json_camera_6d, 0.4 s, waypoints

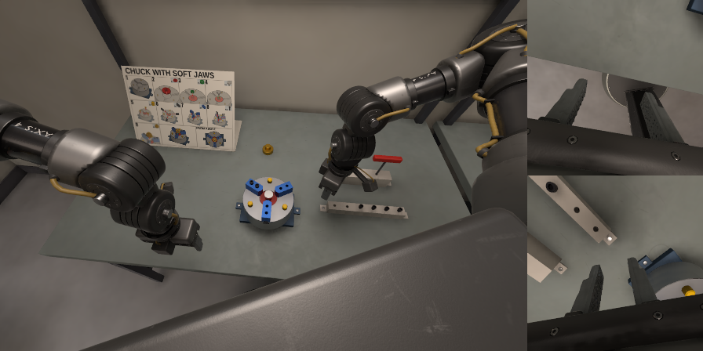R 196 47 653, 0 56 83, -58 67 -46, 32. L -199 171 535, 0 56 83, 100 8 -5, 69. Base. Head -17 56. Camera 1511, 0 -57 -82
{"right": {"position": [0.196, 0.047, 0.653], "rotation": [0.814, 0.482, -0.324, -0.581, 0.671, -0.460], "gripper": 0.032}, "left": {"position": [-0.199, 0.171, 0.535], "rotation": [0.092, -0.823, 0.560, 0.996, 0.075, -0.053], "gripper": 0.069}, "base": [0.000, 0.000, 0.000], "head": [-0.301, 0.970]}

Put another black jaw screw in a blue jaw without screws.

{"right": {"position": [0.325, 0.077, 0.679], "rotation": [0.814, 0.481, -0.326, -0.582, 0.672, -0.458], "gripper": 0.032}, "left": {"position": [-0.199, 0.170, 0.535], "rotation": [0.092, -0.823, 0.560, 0.996, 0.075, -0.052], "gripper": 0.069}, "base": [0.000, 0.000, 0.000], "head": [-0.300, 0.970]}
